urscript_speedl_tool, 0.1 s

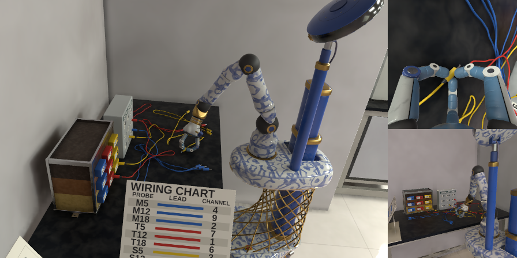R 22 978 1455, -33 86 -40, -94 -26 21, 12, tips 0 -15 131, 12 6 131, -12 8 131. Base. Camera 990, 4 50 86, 100 -7 0

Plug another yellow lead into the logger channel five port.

speedl(in_tool([0.072, 0.088, -0.112, -0.35, 0.13, 0.36]), a=5)
rq_move(239)
set_thumb([0.000, 0.000, 0.000])
set_index([0.000, 0.000, 0.000])
set_middle([0.000, 0.000, 0.000])
set_base([0.000, 0.000, 0.00])
